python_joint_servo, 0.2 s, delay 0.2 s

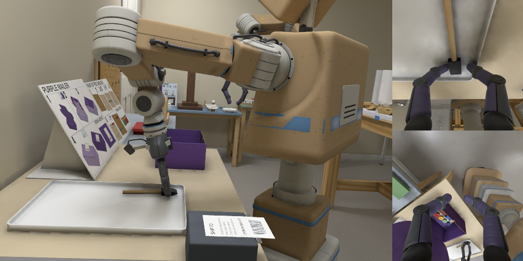R joints 137 29 -117 109 -74 35 -17, 369 -235 211, 0 0 -100, -100 -5 0, 23, tips 0 -20 146, 0 19 146. L joints 109 60 -123 132 -66 7 -69, 239 309 20, -17 -17 -97, 68 -73 0, 36, tips 0 26 146, 0 -26 146. Torso joints 441. Base. Camera -312 954 346, 58 -79 -19, -80 -60 6
right.servo_j([2.391, 0.503, -2.047, 1.906, -1.286, 0.611, -0.295])
right.gripper.move(0.023)
right.move_thumb(0.000, -0.020, 0.146)
right.move_index(0.000, 0.019, 0.146)
left.servo_j([1.909, 1.053, -2.151, 2.301, -1.144, 0.122, -1.200])
left.gripper.move(0.036)
left.move_thumb(0.000, 0.026, 0.146)
left.move_index(0.000, -0.026, 0.146)
torso.move(0.441)
base.move(0.000, 0.000, 0.000)

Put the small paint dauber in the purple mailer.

right.servo_j([2.391, 0.502, -2.047, 1.904, -1.286, 0.612, -0.296])
right.move_index(0.000, 0.020, 0.146)
left.servo_j([1.905, 1.055, -2.153, 2.299, -1.142, 0.122, -1.205])
left.gripper.move(0.024)
left.move_thumb(0.000, 0.019, 0.146)
left.move_index(0.000, -0.019, 0.146)
